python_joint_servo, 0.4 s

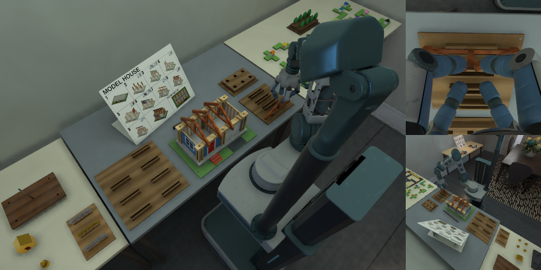R joints 91 -52 8 122 0 50 -85, 301 -362 920, 0 1 -100, 69 73 0, 31, tips 0 -25 157, 25 0 157, 0 25 157, -25 0 157. Torso joints 573. Base. Camera -103 470 1819, 44 -36 -82, -64 -77 0
arm.servo_j([1.585, -0.903, 0.137, 2.137, -0.007, 0.870, -1.492])
arm.gripper.move(0.031)
arm.move_thumb(0.000, -0.025, 0.157)
arm.move_index(0.025, 0.000, 0.157)
arm.move_middle(0.000, 0.025, 0.157)
arm.move_ring(-0.025, 0.000, 0.157)
torso.move(0.573)
base.move(0.000, 0.000, 0.000)

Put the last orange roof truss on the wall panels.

arm.servo_j([1.582, -0.894, 0.202, 2.168, 0.003, 0.767, -1.485])
arm.move_ring(-0.026, 0.000, 0.157)
